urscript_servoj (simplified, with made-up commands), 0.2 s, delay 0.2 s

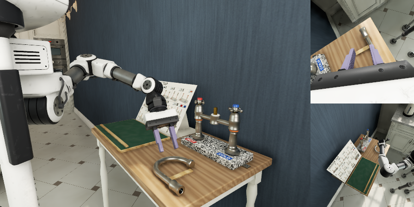R joints -35 109 93 131 55 46 -131, 481 -293 108, -31 -49 -82, -77 63 -9, 40. Torso joints 536. Base. Camera -14 -577 372, 81 55 -20, 56 -83 -1
servoj([-0.6157, 1.9062, 1.6208, 2.2910, 0.9547, 0.7977, -2.2914])
rq_move(162)
set_torso([0.536])
set_base([0.000, 0.000, 0.0000])

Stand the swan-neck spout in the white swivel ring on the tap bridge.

servoj([-0.6197, 1.9766, 1.7334, 2.4245, 1.1404, 0.5803, -2.6927])
set_base([0.000, 0.000, -0.0001])
